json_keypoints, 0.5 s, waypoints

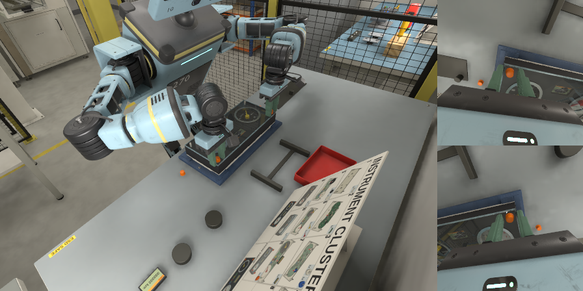R 493 -260 64, 0 1 -100, 0 -100 -1, 30. L 493 47 64, 0 -1 -100, 1 -100 1, 30. Base. Camera 847 -611 596, -51 51 -69, 75 65 -6
{"right": {"points": [492.7, -261.6, 183.8, 492.7, -235.5, 64.1, 492.8, -285.3, 63.6]}, "left": {"points": [492.6, 48.1, 183.8, 493.2, 21.6, 64.1, 492.7, 71.5, 63.5]}, "base": [0.0, 0.0, 0.000]}

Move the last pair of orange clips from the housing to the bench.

{"right": {"points": [492.9, -261.5, 182.8, 492.8, -250.5, 62.9, 492.8, -270.5, 62.7]}, "left": {"points": [493.0, 47.1, 181.5, 493.2, 36.3, 61.5, 493.0, 56.3, 61.4]}}
